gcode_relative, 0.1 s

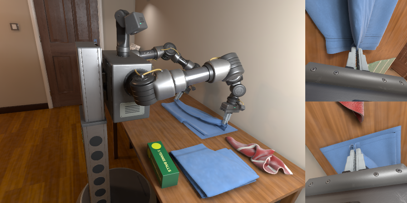R 616 -201 833, -14 0 -99, -99 -1 14, 3. L 539 235 813, -51 0 -86, -86 -1 51, 5. Base. Camera -173 -867 1353, 38 83 -41, 92 -39 6

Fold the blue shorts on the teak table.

T1 G91 G1 X2.6 Y-0.1 Z-11.3 A-0.2 B0.2 C0.0 S1.3
T2 G91 G1 X0.6 Y0.0 Z-5.7 A-0.2 B0.4 C0.0 S4.0
